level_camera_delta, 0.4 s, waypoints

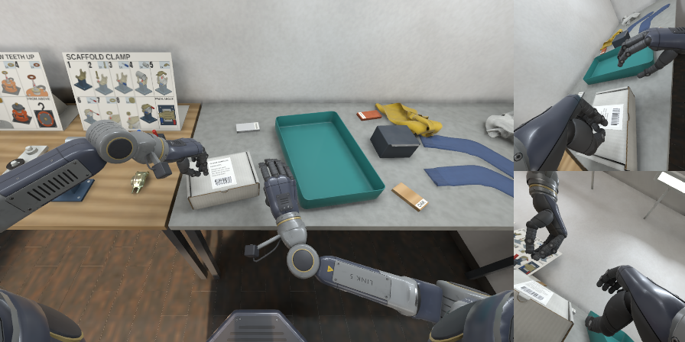R 23 475 367, -23 47 85, -12 -88 45, 58, tips 15 10 124, 21 83 125, 4 83 125, -12 84 122, -28 86 109. L -159 467 381, 12 99 4, -68 11 -73, 1, tips 13 -41 120, 24 -57 128, 3 -56 126, -13 -60 123, -29 -61 111. Base. Head 0 50. Camera 614, 0 77 64, 100 0 0

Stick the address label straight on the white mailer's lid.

R554468501500500500502t500499500i500501500m500501500r500501500l501501500 L440464485500500500560t499531502i499472500m500472500r501475499l502474498 B500500500
